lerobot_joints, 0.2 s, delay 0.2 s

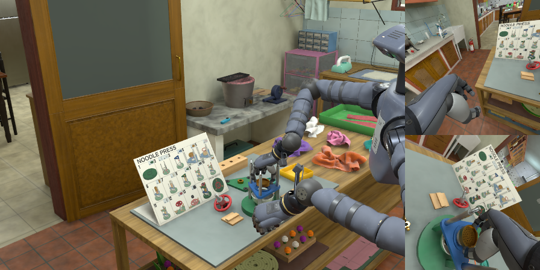R joints 86 37 -116 115 34 -77 93, 511 -161 140, 2 -21 -98, 100 -2 2, 32, tips 14 14 124, 14 78 125, 7 45 63, -10 43 56, -22 41 51. L joints -18 72 10 130 57 -52 58, 441 301 234, 7 -42 -91, -99 -17 0, 15, tips 15 -26 124, 15 -68 125, 7 -43 74, -10 -40 66, -22 -39 59. Torso joints 790. Base. Camera 317 1412 978, 25 -89 -37, -97 -26 -3
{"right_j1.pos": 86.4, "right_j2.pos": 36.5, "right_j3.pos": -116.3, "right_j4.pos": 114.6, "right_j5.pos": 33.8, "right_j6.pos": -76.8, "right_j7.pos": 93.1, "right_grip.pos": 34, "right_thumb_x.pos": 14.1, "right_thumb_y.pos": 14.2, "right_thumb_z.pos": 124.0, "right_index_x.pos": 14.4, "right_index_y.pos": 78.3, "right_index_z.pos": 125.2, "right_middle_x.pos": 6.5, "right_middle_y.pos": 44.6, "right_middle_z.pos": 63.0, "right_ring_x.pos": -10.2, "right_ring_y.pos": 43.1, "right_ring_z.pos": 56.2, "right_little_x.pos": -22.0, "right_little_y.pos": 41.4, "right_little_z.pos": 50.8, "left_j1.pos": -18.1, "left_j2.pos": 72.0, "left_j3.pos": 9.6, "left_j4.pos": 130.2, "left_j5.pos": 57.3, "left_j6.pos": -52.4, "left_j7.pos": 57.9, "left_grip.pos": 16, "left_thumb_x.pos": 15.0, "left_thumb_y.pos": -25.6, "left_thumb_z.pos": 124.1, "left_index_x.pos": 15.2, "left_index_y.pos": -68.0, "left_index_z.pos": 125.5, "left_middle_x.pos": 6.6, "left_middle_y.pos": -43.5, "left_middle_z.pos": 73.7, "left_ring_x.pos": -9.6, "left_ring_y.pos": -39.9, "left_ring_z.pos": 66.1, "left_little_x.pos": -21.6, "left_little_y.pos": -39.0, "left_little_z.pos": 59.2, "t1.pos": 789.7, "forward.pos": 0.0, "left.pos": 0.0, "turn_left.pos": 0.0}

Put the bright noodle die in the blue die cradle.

{"right_j1.pos": 85.2, "right_j2.pos": 36.7, "right_j3.pos": -116.3, "right_j4.pos": 113.8, "right_j5.pos": 32.8, "right_j6.pos": -75.7, "right_j7.pos": 93.4, "right_grip.pos": 18, "right_thumb_x.pos": 15.1, "right_thumb_y.pos": 35.2, "right_thumb_z.pos": 120.1, "right_index_x.pos": 16.8, "right_index_y.pos": 57.5, "right_index_z.pos": 121.2, "right_middle_x.pos": 6.5, "right_middle_y.pos": 44.6, "right_middle_z.pos": 62.9, "right_ring_x.pos": -10.6, "right_ring_y.pos": 42.6, "right_ring_z.pos": 55.9, "right_little_x.pos": -21.7, "right_little_y.pos": 41.4, "right_little_z.pos": 50.7, "left_j1.pos": -18.1, "left_j2.pos": 72.0, "left_j3.pos": 9.5, "left_j4.pos": 130.2, "left_j5.pos": 57.3, "left_j6.pos": -52.4, "left_j7.pos": 57.9, "left_grip.pos": 16, "left_thumb_x.pos": 15.3, "left_thumb_y.pos": -26.0, "left_thumb_z.pos": 123.9, "left_index_x.pos": 15.3, "left_index_y.pos": -67.5, "left_index_z.pos": 125.3, "left_middle_x.pos": 6.6, "left_middle_y.pos": -43.5, "left_middle_z.pos": 73.9, "left_ring_x.pos": -9.7, "left_ring_y.pos": -39.9, "left_ring_z.pos": 66.1, "left_little_x.pos": -21.4, "left_little_y.pos": -39.1, "left_little_z.pos": 59.3, "t1.pos": 789.7, "forward.pos": -0.1, "left.pos": 0.0, "turn_left.pos": 0.0}
